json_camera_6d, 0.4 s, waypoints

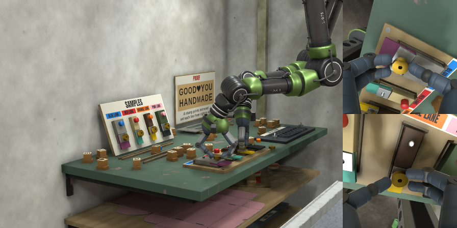R 256 122 1761, 2 98 22, 20 -22 96, 22, tips 0 -21 128, 12 17 130, -12 19 130. L 153 147 1613, 8 99 14, -96 4 26, 24, tips 0 21 129, 12 -20 130, -12 -20 130. Base. Camera 435, -1 -99 -16
{"right": {"position": [0.256, 0.122, 1.761], "rotation": [-0.979, -0.021, 0.203, 0.203, -0.216, 0.955], "gripper": 0.022, "thumb": [0.000, -0.021, 0.128], "index": [0.012, 0.017, 0.130], "middle": [-0.012, 0.019, 0.130]}, "left": {"position": [0.153, 0.147, 1.613], "rotation": [-0.252, 0.154, -0.956, -0.964, 0.043, 0.261], "gripper": 0.024, "thumb": [0.000, 0.021, 0.129], "index": [0.012, -0.020, 0.130], "middle": [-0.012, -0.020, 0.130]}, "base": [0.000, 0.000, 0.000]}

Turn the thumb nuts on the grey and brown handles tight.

{"right": {"position": [0.255, 0.122, 1.760], "rotation": [-0.666, 0.121, -0.736, -0.745, -0.150, 0.650], "gripper": 0.023, "thumb": [0.000, -0.021, 0.128], "index": [0.012, 0.017, 0.130], "middle": [-0.012, 0.018, 0.130]}, "left": {"position": [0.151, 0.148, 1.614], "rotation": [0.005, 0.154, -0.988, -0.998, 0.070, 0.006], "gripper": 0.017, "thumb": [0.000, 0.017, 0.128], "index": [0.012, -0.016, 0.129], "middle": [-0.012, -0.016, 0.129]}, "base": [0.000, 0.000, 0.000]}
